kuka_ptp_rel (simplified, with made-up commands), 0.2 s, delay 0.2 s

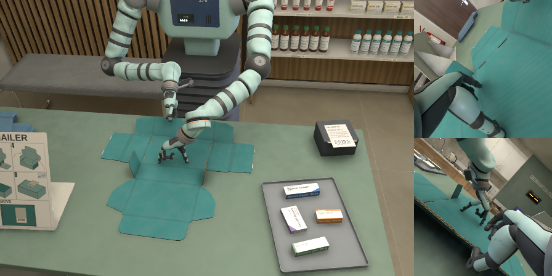R joints 24 29 -64 122 2 -95 108, 383 -41 53, 41 14 -90, 91 0 41, 25, tips 15 14 90, 13 65 91, 6 37 62. L joints 63 19 -64 52 104 -54 -37, 549 -8 11, 9 1 -100, -17 98 -1, 60, tips 11 10 103, 13 -87 104, 5 -37 62. Torso joints 320. Base. Camera 1462 311 967, -73 -15 -67, -17 98 -4

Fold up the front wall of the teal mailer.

R: PTP_REL {A1 2.57, A2 0.15, A3 0.59, A4 -2.15, A5 0.43, A6 1.31, A7 0.52}
R: GRIP(19.3)
L: PTP_REL {A1 -0.06, A2 0.02, A3 -0.04, A4 0.10, A5 -0.09, A6 0.08, A7 0.05}
L: GRIP(44.5)
